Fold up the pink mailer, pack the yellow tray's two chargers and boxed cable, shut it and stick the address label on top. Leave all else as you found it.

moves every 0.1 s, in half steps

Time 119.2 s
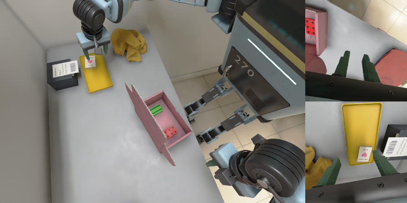C565 R440627367480597514414490449072e503579419 L553619247493600495552500415029e606579192

R418518539521542493500
R431516535518536496500
R440524534516530496500
R452548537513522499500
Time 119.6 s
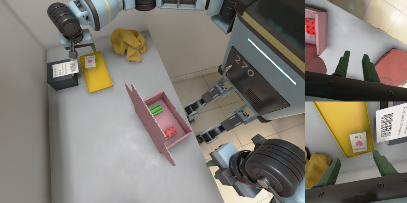C565 R426632375491595530404499473072e497580401 L553619247493600495552500415029e606579192

R466564534508514500500
R480560525506506500500
R491540514
R497518506
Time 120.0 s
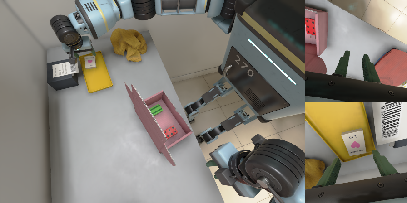C565 R422642380493594533403500477072e496584394 L552619247493600495552500415029e606579192

hold
R500500500
hold
R500508503
R499532513500502500500
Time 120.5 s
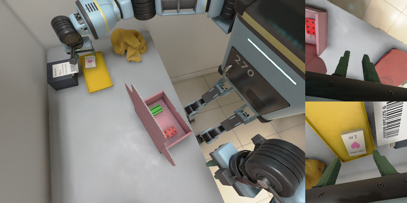C565 R422643381492594533403500477072e496585395 L553619247493600495552500415029e606579192

R497552520
R497554520
R497546517
R497538514
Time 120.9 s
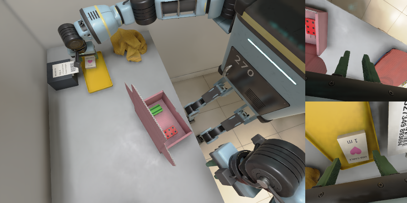C565 R422652384493594534403500478072e497590393 L552619247493600495552500415029e606579192

R497530511
R499518507
hold
hold
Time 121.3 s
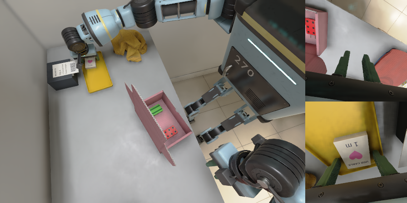C565 R421658386493594534403500478072e497592392 L552619247493600495552500415029e606579192

R499498499500500500496
hold
R499500499
R500500500500500500497
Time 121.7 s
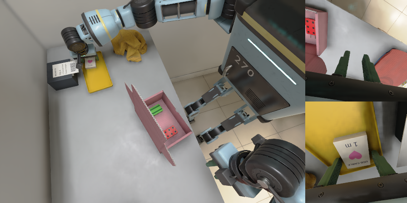C565 R421658386493594534403500478068e497591391 L553619247493600495552500415029e606579192

R500500500500500500497
R500500500500500500497
hold
R500500500500500500497
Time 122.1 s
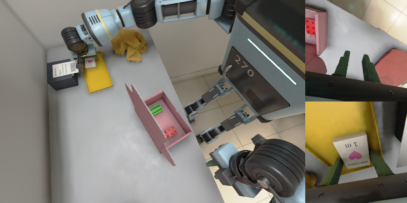C565 R421658386493594534403500478062e497591391 L553619247493600495552500415029e606579192

hold
R500500500500500500497
hold
R500500500500500500497
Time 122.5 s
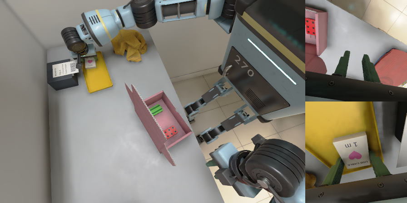C565 R421658386493594534403500478055e497591391 L553619247493600495552500415029e606579192

hold
R500500500500500500497
hold
R500500500500500500497
R500500500500500500497
R500500500500500500497
R500500500500500500497
R500500500500500500497
R500500500500500500497
R500494500500500500497e499490504
R500482500500500500497
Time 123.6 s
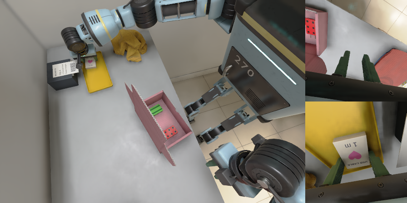C565 R421657386493594534403500478054e497591392 L553619247493600495552500415029e606579192

R501458501500496500497
R506434500499488501497
R510412501499474501497
R517402500499462501497
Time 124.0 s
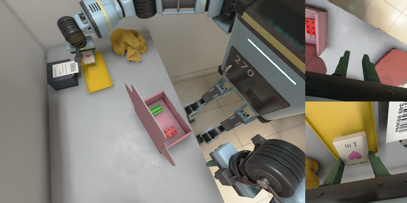C565 R422644386488594532405499468054e497585402 L552619247493600495552500415029e606579192

R530404490499452501497
R545414478499448501497e522462576
R564440462500452500497e524472564
R581468448500458500497e522490548
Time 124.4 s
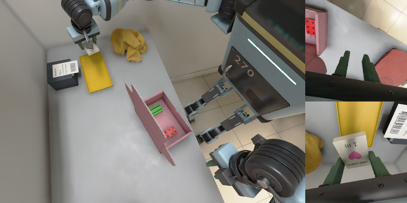C565 R432627382476594526422498437054e502578418 L553619247493600495552500415029e606579192

R587488440500460500500e518498535
R588494438500462500500e515496530
R589498437500462500500
R589494437500462500500
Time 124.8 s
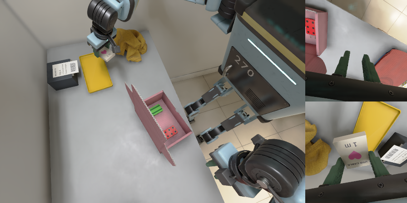C565 R450624368469593518444497417054e506577425 L553619247493600495552500415029e606579192

R589494437500462500500
R589496437500462497500
R589500437500458497500
R589502437500454500500e494500489
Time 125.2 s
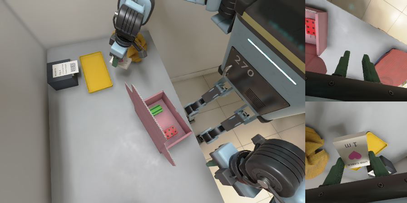C565 R469623355465593509470498405054e506578425 L553619247493600495552500415029e606579192

R587506442500450500500e494498489
R581508448500446500500
R577514447500444500500
R577516441501442501500
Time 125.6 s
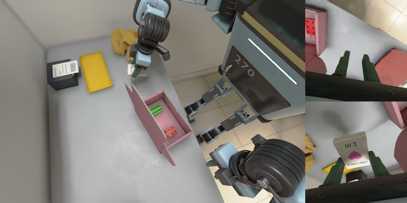C565 R487625343463593495510498400054e505579422 L553619247493600495552500415029e606579192

R568518430501452499500
R560518415501464499500e469516424
R551514404500476500500e465514402
R546512401500482500500e471516394
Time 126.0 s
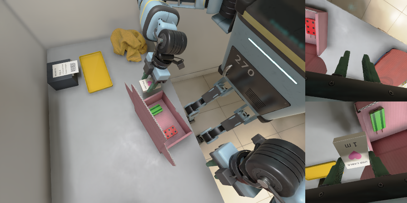C565 R500629325466593486537500407054e498582407 L552619247493600495552500415029e606579192

R543514401501484499500e478518390
R541512403500486500500e488516391
R543518404500486500500e495518395
R540526410499488499500e503518407
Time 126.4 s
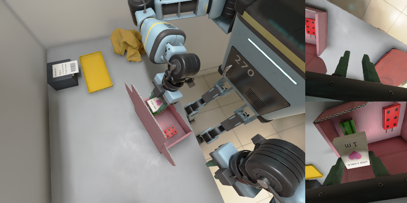C565 R509632304468593483547500412054e495586383 L552619247493600495552500415029e606579192

R529550435500490497500
R514570466
R506580489500498497500
R503572497
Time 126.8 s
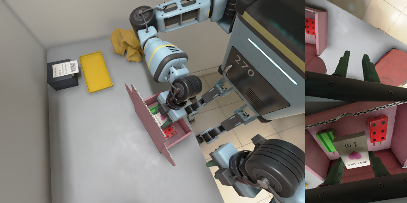C565 R513645295470594482551500414054e498594374 L553619247493600495552500415029e606579192

R500560500
R500548500e507518501
R500536500501500499500
R500524500
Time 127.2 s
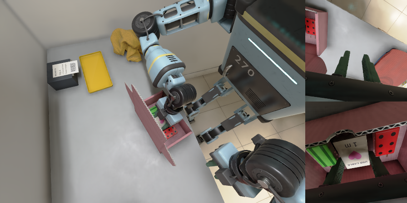C565 R513656295471594482552500414054e499599375 L553619247493600495552500415029e606579192

R500514500
R500504500500500500510
R501500501500500500508
hold
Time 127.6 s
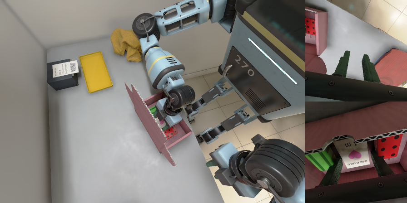C565 R513658295471594482552500414064e500600375 L553619247493600495552500415029e606579192

hold
hold
hold
R501474501
R504446504
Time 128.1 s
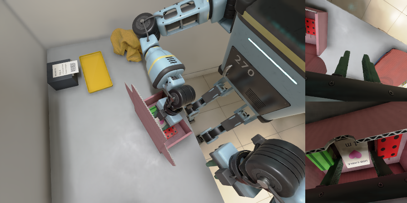C565 R514656295471594483552500414062e499599375 L553619247493600495552500415029e606579192

R510426507499500501500
R516420510499500504500e487460496
R518414510499500504500e487454493
R518420510499500504500e490460493
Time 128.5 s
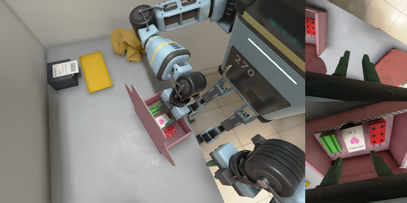C565 R517639297469593481552500414062e497591374 L553619247493600495552500415029e606579192

R511450509
hold
hold
hold
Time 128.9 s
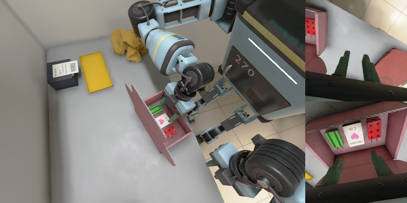C565 R518633298468593481551500414062e496588374 L553619247493600495552500415029e606579192

R499500499
R497500497 L497500500 B498501499
R493500496 L493500499 B496502498
R490500496500498500500 L492500497500498500500 B495503498
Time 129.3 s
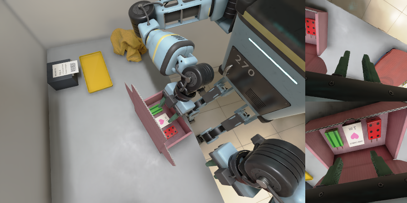C565 R518633298468593481551500414062e497588374 L552619247493600495552500415029e606579192

R487498496 L490500496 B493503497
R483500494500498500500 L486500494 B492504496
R480500494 L484500496500498500500 B490505495
R477500491500498500500 L482500496 B489505495
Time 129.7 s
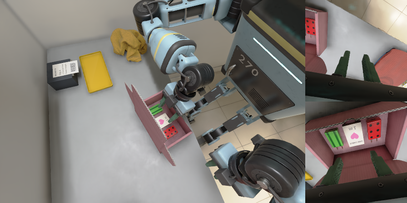C565 R518633298468593481552500414062e501587376 L552619247493600495552500415029e607579193

R476500490500498500500 L480500494500498500500 B488506495
R475500491 L477498494500498500500 B487507494
R473500490500498500500 L476500493500498500500 B486507494
R475500489499496501500 L477500491500496500500 B486507493
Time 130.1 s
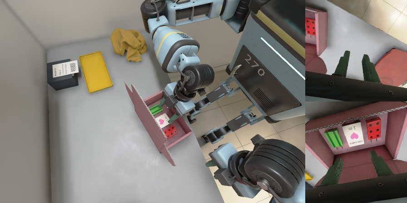C565 R518633297468593481551500414062e508587379 L552619246493600495552500415029e608579195

R472500491499496501500 L477500494 B485507493
R470500490 L475500494499498501500 B485507493
R472500489500498500500 L476500493499498501500 B486507494
R473500490500496500500e497490500 L477500491 B486507494
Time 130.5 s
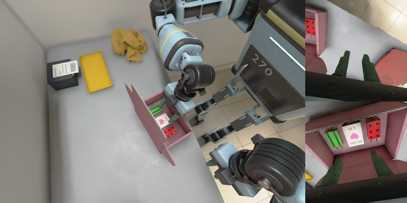C565 R518633298468593481551500414062e516587382 L552619247493600495552499415029e610579196

R473500490 L479500493500496500500 B487506494
R475500491500498500500 L479500496 B487506494
R477500491 L480498497 B488506495
R482500493500498500500 L483500494501498501500 B490505495
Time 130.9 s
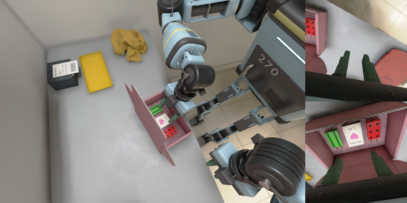C565 R518633298468593481552500414062e523585384 L553619247493600495552499415029e611579198

R483500494 L486500494 B492504496
R483500494500498500500 L486502497 B493504497
R487502496 L489502497 B494503497
R493500496 L494500497 B495502498
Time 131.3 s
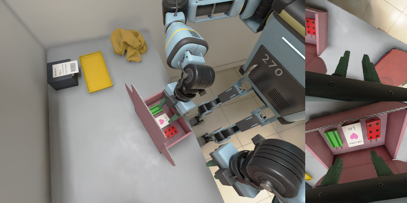C565 R518633298468593481552500414062e527585384 L553619246492600496552500415029e613579198

hold
R497500500
L497500500
hold
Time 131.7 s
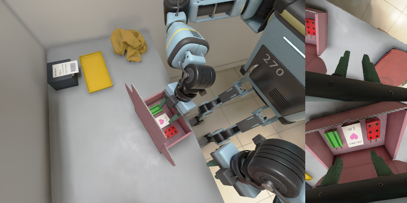C565 R518633298468593481552500414062e527585384 L553619247492600495552500415029e613579199

L500500500
hold
hold
hold
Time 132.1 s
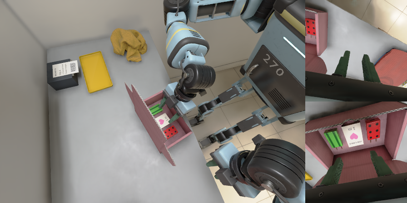C565 R518633298468593481552500414062e527585384 L553619247492600495552500415029e613579199

R499490507503492503500 L500496506497508500500
R496478516506482506500 L499492513494516503500
R491462528510468510500 L498486524489528506500
R489450537514458514500 L498482530483536506500
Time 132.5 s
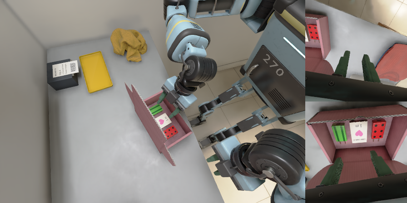C565 R517627302466592480565508425062e527582388 L552617250489599491538496408029e611578200

R486442542514452517500 L497480534482542507500e477462514
R486442542515450518500 L498480535482544507500e479454513
R487440541517450517500 L497478534483544506500e477464517
R486442537518450516500 L497480534483542506500
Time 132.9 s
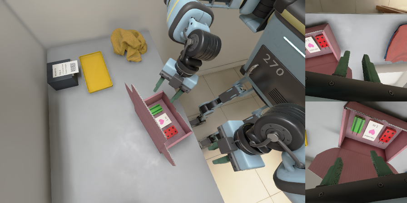C565 R515616310462590478584523451062e527573398 L552613257481597483511485402029e606571203

R477438528518450513500 L493476532483544506500
R474442517518450510500 L491480528483544506500
R469440503520448509500 L486478525484544504500
R463440489523448506500 L483476523484544504503
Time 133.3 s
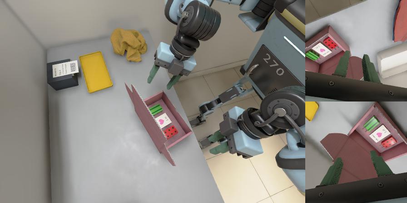C565 R508601314464590477593536494062e528565402 L549608264470593479476472407029e602567207

R458440477523450503500 L477476517484546501500
R453442470523450500500e497456452 L472476508486546500500
R452442466524450502500 L463474500489546497500
R455444466524452502500 L455472491490546496500e501478501
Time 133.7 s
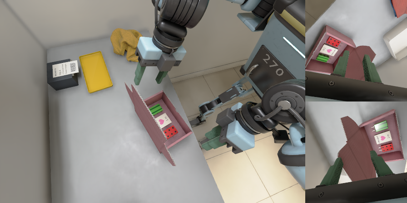C565 R499588307471594481588534534062e528556393 L543602265464591482447464424032e600563209

R466458474517464500500 L446472483490544493500
R476474484511476500500 L442476479494544489500
R487488493504488501500 L439486479504538482503
L436496476513532473500
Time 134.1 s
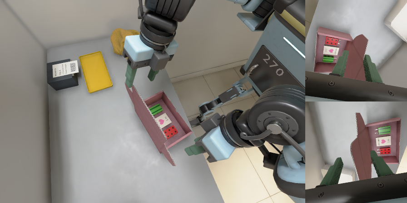C565 R494583304474595484581531549062e528552384 L530598260470595492423471443035e599560210

L442510479521520468500
L451514481524510468500
L463512486520506475500
L476508490513504482500
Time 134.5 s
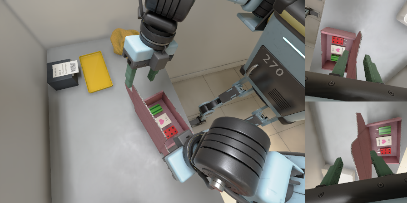C565 R494583304474595484581531549062e528552384 L520600257492599509415497448035e592563217

L489504494506500492500
L497502500
hold
L500500500500500500500
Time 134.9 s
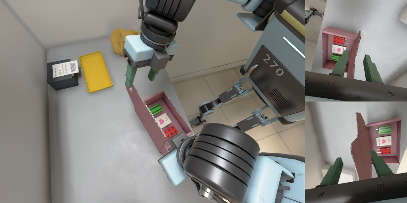C565 R494583304474595484581531549062e528552384 L520601256494599510415500447035e591564219

hold
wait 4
L499498499
hold
hold
